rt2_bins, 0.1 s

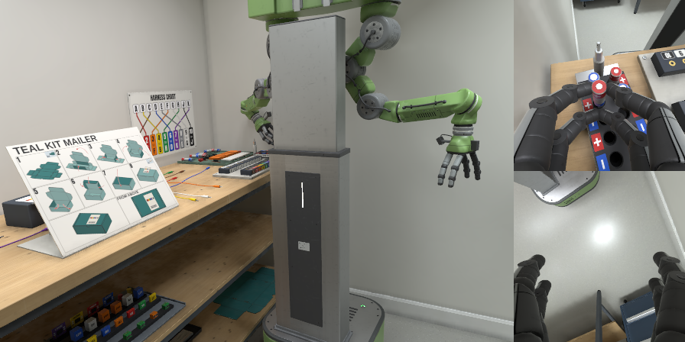R 40 -478 37, 0 0 -100, 89 -46 0, 126, tips 18 -74 147, 18 74 147, -18 74 147, -18 -74 147. L 370 425 90, -7 -70 -72, -99 11 -2, 11, tips 19 13 145, 18 -14 145, -18 -5 145, -18 4 145. Base. Camera -1335 -569 370, 82 54 -22, 54 -84 -5

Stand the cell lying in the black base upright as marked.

0 128 128 128 128 128 128 0 128 128 128 128 128 128 128 128 128 128 128 128 128 128 127 128 128 128 255 128 128 128 128 128 128 128 128 128 128 128 128 128 128 128
